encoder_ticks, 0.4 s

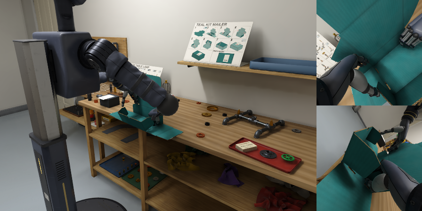R joints 37 41 -68 86 94 -32 -82, 503 -101 797, 35 17 -92, -3 98 17, 0, tips 17 44 121, 19 56 124, 5 53 122, -13 76 122, -27 77 109. L joints 31 40 -53 113 27 -69 47, 488 123 886, -5 -8 -100, -98 21 3, 93, tips 15 7 124, 21 -101 125, 5 -100 125, -12 -102 122, -28 -101 104. Torso joints 774. Base. Camera -461 -1004 1381, 70 64 -33, 67 -74 -1
2468,2511,1269,3023,3122,1687,1111,0,17,44,121,19,56,124,5,53,122,-13,76,122,-27,77,109,2396,2499,1441,3332,2351,1263,2588,93,15,7,124,21,-101,125,5,-100,125,-12,-102,122,-28,-101,104,774,0,0,2048

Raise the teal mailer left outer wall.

2461,2487,1267,2982,3134,1680,1082,0,19,65,111,20,41,117,5,45,118,-13,76,122,-27,77,109,2342,2602,1501,3271,2417,1410,2598,94,15,7,125,21,-101,125,4,-101,125,-13,-102,122,-28,-101,104,774,0,0,2048
